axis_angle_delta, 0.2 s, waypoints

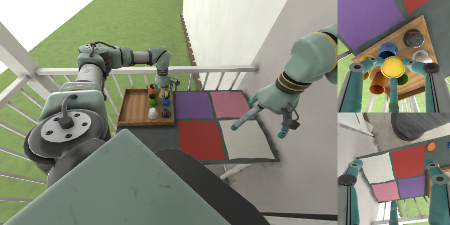R 452 -12 341, 0 0 -100, 0 100 0, 142, tips 0 -82 147, 71 41 147, -71 41 147. L 485 449 145, -1 0 -100, -73 -68 1, 50, tips 0 31 146, 29 -17 146, -31 -17 147. Base. Head 41 53. Camera 79 50 703, 45 40 -80, 66 -75 0

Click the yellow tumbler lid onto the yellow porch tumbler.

right position: 0.0 0.0 0.0; rotation: 0.89 -0.39 -0.22 0.1
left position: 3.4 2.4 -0.1; rotation: 0.71 -0.71 0.04 0.4; gripper: 3.5; thumb: 0.0 -1.1 -0.4; index: -1.3 0.8 -0.5; middle: 1.4 1.0 -0.4
base: 0.0 0.0 0.0
head: -0.1 -0.1
